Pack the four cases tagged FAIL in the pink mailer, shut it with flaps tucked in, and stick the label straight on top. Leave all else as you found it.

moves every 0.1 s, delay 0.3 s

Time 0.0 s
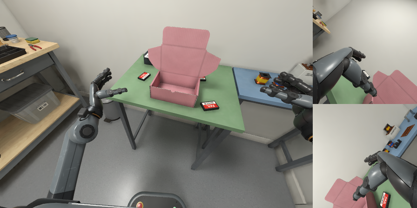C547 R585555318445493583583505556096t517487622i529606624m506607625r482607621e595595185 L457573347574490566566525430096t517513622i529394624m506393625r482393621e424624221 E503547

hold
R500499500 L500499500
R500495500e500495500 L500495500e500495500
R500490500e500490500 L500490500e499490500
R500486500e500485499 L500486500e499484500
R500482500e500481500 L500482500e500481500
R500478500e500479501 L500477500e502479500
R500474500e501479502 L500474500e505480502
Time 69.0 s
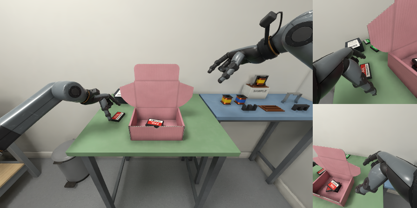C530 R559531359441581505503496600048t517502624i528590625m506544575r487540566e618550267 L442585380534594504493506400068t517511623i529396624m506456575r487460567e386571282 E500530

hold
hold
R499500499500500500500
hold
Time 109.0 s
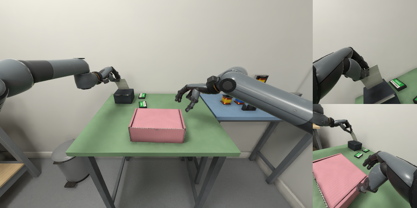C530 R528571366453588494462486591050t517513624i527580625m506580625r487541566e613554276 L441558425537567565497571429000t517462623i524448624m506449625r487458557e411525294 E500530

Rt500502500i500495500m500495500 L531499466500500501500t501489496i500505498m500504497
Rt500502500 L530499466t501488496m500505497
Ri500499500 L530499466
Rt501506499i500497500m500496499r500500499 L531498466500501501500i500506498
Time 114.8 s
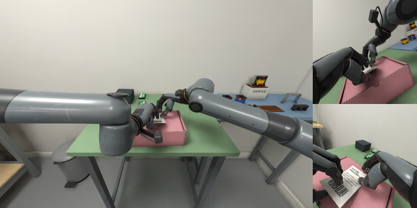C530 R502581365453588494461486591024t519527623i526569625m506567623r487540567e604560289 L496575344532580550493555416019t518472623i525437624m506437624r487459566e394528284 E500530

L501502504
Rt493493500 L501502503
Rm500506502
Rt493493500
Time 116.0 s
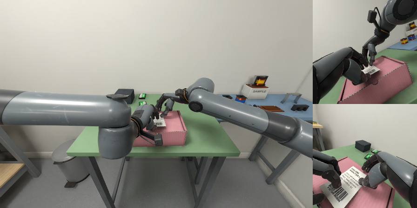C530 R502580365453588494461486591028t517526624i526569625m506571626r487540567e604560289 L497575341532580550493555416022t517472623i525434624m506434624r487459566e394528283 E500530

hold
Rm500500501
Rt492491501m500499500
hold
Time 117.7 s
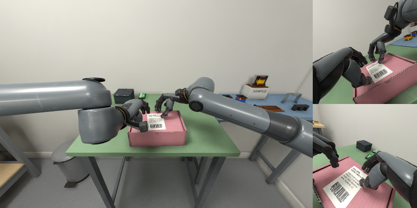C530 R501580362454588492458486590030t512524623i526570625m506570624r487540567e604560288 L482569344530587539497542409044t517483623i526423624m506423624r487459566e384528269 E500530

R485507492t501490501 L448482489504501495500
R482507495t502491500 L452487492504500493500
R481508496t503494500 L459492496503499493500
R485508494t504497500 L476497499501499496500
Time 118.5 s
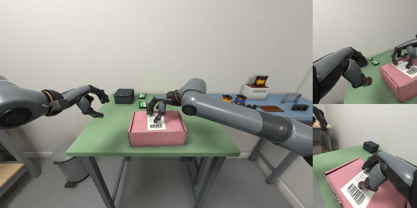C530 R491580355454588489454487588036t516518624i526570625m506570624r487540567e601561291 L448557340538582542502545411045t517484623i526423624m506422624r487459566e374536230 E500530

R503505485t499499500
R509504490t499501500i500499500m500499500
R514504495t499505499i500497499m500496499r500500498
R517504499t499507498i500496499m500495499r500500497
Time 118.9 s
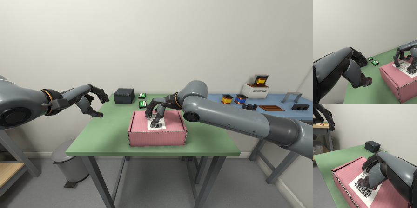C530 R492580350454588490454486588030t518524624i526570625m506571624r487540567e604559288 L449556340538582542502545411045t517484623i526423624m506422624r487459566e375536230 E500530

R518504500t499505499
R518503501t499501500i500500501m500499500r500500497
R517503501t499494501i500504501m500503501r500500502
R512503501m500503502r500500503
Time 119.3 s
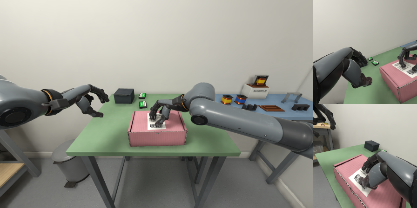C530 R498581348454588490454486588021t518530622i525566624m506568623r487541564e608559284 L449556340538582542502545411045t517484623i526423624m506422624r487459566e375536230 E500530

Rt499494501m500503502
Rt499495501
Rm500502501
Rt499496501
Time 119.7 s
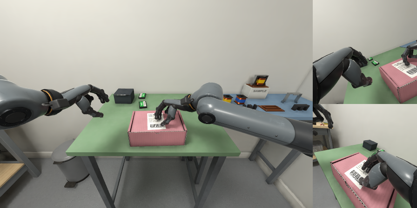C530 R502580349453588490454486588028t517526623i526570625m506570624r487541566e610558281 L449556340538582542502545411045t517484623i526423624m506422624r487459566e375536230 E500530

Rt499496501
Rt499495501
L500500500
Rt498495501
Rt498495501m500503501
Rt498494501
hold
R501499500t497489500i500504500m500507500
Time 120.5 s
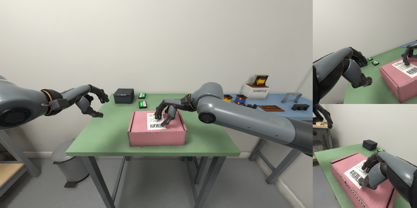C530 R502580349454588490454486588029t518525624i526570625m506571625r487541567e610558281 L449556340538582542502545411045t517484623i526423624m506422624r487459566e375536230 E500530

R501488500t497482500i501510500m500514500
R504476500t498476498i501514500m500516499
R512469499t501484499i501515500m500513500
R524472498t502494500m500507500
R538478498t501501501e515484475
R548484498
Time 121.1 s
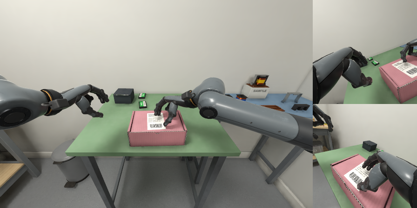C530 R504574348454588489454487588063t515504623i527582625m506586625r487541567e611554280 L449557340538582542502545411045t517484623i526423624m506422624r487459566e375536229 E500530

R551485497t500502500
R550486497
R549485498
R546487498
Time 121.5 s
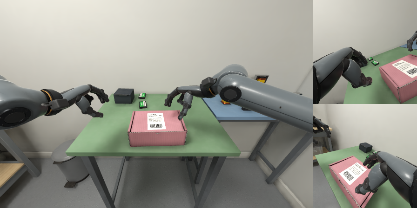C530 R520565348454588490454486588070t517503624i527589625m506590625r487541567e617549267 L449557340538582542502545411045t517484623i526423624m506422624r487459566e374536230 E500530

R541489498
R530492498
R514496499
R503499500
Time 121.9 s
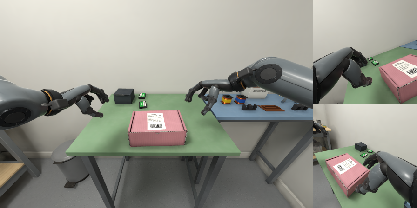C530 R541559347454588490454486588070t517503624i527589625m506590625r487541567e621544256 L449557340538582542502545411045t517484623i526423624m506422624r487459566e375536230 E500530

hold
R500500500501500500500
hold
hold
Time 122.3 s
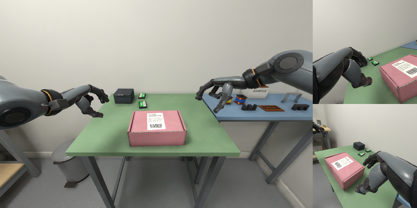C530 R546558346454588489454487588070t517503624i527589625m506590625r487541567e621543254 L449557340538582542502545411045t517484623i526423624m506422624r487459566e375536229 E500530

hold
hold
hold
hold
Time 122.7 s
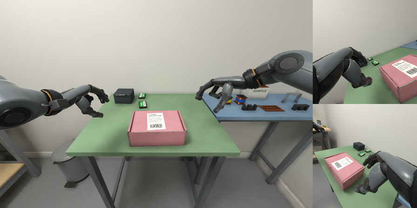C530 R546558346454588490454486588070t517503624i527589625m506590625r487541567e621543254 L449557340538582542502545411045t517484623i526423624m506422624r487459566e374536230 E500530

hold
hold
hold
hold
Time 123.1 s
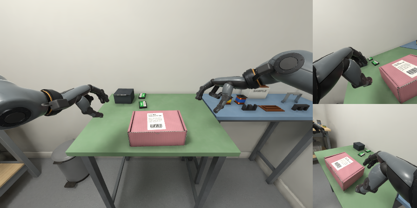C530 R546558346454588490454486588070t517503624i527589625m506590625r487541567e621543254 L449557340538582542502545411045t517484623i526423624m506422624r487459566e375536230 E500530

hold
hold
hold
hold
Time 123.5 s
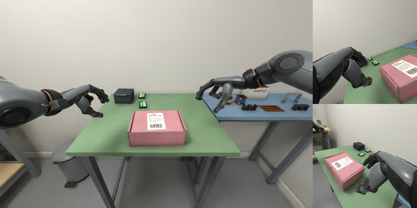C530 R546558346454588490454486588070t517503624i527589625m506590625r487541567e621543254 L449557340538582542502545411045t517484623i526423624m506422624r487459566e375536230 E500530

done
